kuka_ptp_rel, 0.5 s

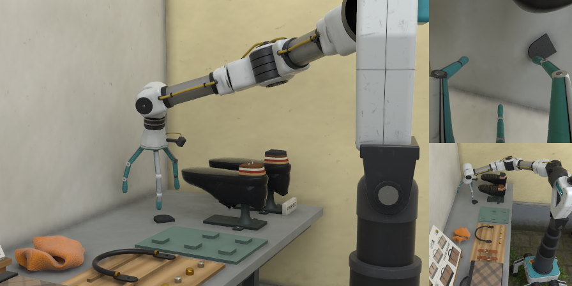R joints 67 50 -80 50 74 -69 -55, 646 -619 51, 8 -15 -99, 52 85 -9, 166, tips 0 -90 200, 77 45 200, -78 45 200. Torso joints 430. Base. Camera 31 1090 477, 24 -96 -15, -97 -24 0

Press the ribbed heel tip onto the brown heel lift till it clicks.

PTP_REL {A1 -0.26, A2 2.44, A3 1.11, A4 5.78, A5 2.23, A6 -3.30, A7 -0.88}
GRIP(122.3)
SET_thumb({thumb_x 0.0, thumb_y 18.8, thumb_z 0.3})
SET_index({index_x -16.5, index_y -9.7, index_z 0.2})
SET_middle({middle_x 16.5, middle_y -9.3, middle_z 0.3})
